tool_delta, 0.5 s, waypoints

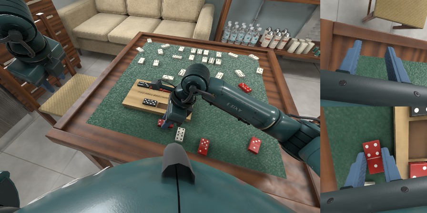R 19 425 284, -32 95 4, 15 1 99, 27. L -310 279 327, -29 91 29, 31 -20 93, 41. Base. Head 5 50. Camera 444, 0 77 64, 100 0 0

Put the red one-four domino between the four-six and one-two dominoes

R504501486497500508489 B500500500 E499499
